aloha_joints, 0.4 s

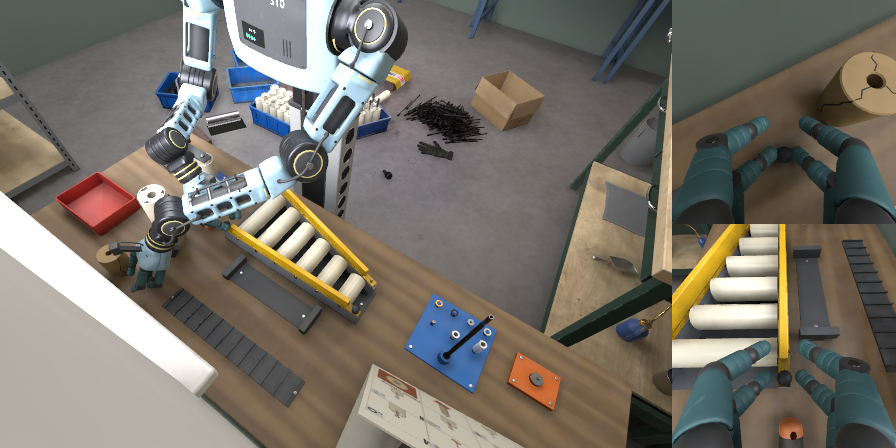R joints 7 12 -35 100 48 -74 34, 380 46 849, 0 67 -74, 100 0 0, 26, tips 19 -21 131, 19 21 131, -19 20 131, -19 -22 131. L joints 36 -6 -41 48 15 -45 96, 604 -33 787, 49 -28 -82, -50 -87 0, 30, tips 19 23 131, 19 -23 131, -19 -14 130, -19 15 130. Torso joints 770. Base. Camera 688 527 1555, -53 -29 -80, -56 83 7
[0.620, -0.110, -0.715, 0.829, 0.259, -0.786, 1.677, 0.26, 0.019, 0.023, 0.131, 0.019, -0.023, 0.131, -0.019, -0.014, 0.130, -0.019, 0.015, 0.130, 0.130, 0.201, -0.604, 1.745, 0.835, -1.300, 0.602, 0.23, 0.019, -0.021, 0.131, 0.019, 0.021, 0.131, -0.019, 0.020, 0.131, -0.019, -0.022, 0.131, 0.770, 0.000, 0.000, 0.000]

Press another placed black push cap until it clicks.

[0.621, -0.110, -0.715, 0.828, 0.259, -0.784, 1.677, 0.26, 0.019, 0.023, 0.131, 0.019, -0.023, 0.131, -0.019, 0.000, 0.124, -0.019, 0.000, 0.125, 0.126, 0.200, -0.606, 1.720, 0.835, -1.277, 0.582, 0.23, 0.019, -0.021, 0.131, 0.019, 0.021, 0.131, -0.019, 0.020, 0.132, -0.019, -0.022, 0.131, 0.770, 0.000, 0.000, 0.000]
